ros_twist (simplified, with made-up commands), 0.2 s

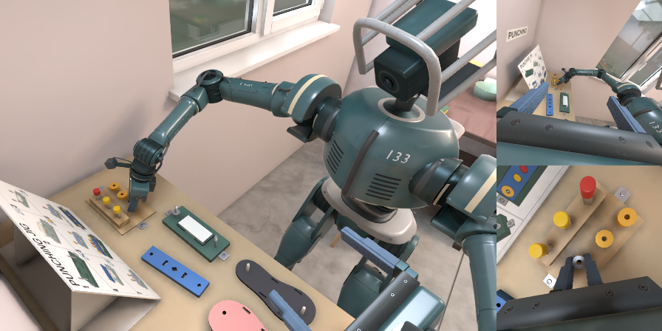R 483 -473 23, 29 -16 -94, -50 -87 0, 21. L 497 123 443, -13 -98 -18, -96 8 27, 110. Base. Camera 722 197 782, -56 -51 -66, -73 68 9

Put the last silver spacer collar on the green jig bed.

right_twist: {linear: {x: 0.000, y: 0.004, z: 0.105}, angular: {x: 0.00, y: 0.00, z: -0.11}}
right_gripper: {position: 0.000}
left_twist: {linear: {x: 0.000, y: 0.000, z: 0.000}, angular: {x: 0.00, y: 0.00, z: 0.00}}
left_gripper: {position: 0.110}
cmd_vel: {linear: {x: 0.000, y: 0.000}, angular: {z: 0.00}}
